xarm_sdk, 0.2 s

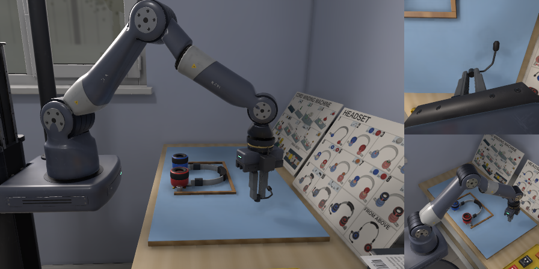R 581 -154 74, 0 0 -100, 95 30 0, 14. Base. Camera 396 -834 409, 6 97 -25, 100 -6 1
arm.set_servo_cartesian([581.0, -153.5, 74.0, 179.9, 0.1, 107.6])
arm.set_gripper_position(112)
base.move(0.0, 0.0, 0.0)

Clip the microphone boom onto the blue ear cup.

arm.set_servo_cartesian([555.4, -107.4, 89.7, 180.2, -0.1, 84.5])
arm.set_gripper_position(52)
base.move(0.0, 0.1, 0.0)
